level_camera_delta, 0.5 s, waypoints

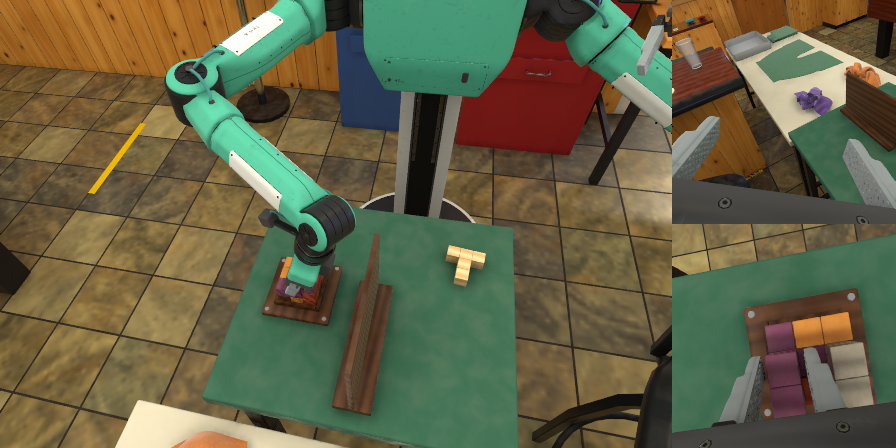R -124 738 454, -36 93 8, 22 0 98, 36. L 457 358 534, -53 34 -78, -69 36 63, 110. Base. Camera 1723, -5 78 62, 100 6 0

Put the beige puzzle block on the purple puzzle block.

R531450535500484502550 L500500500500500500500 B500500500
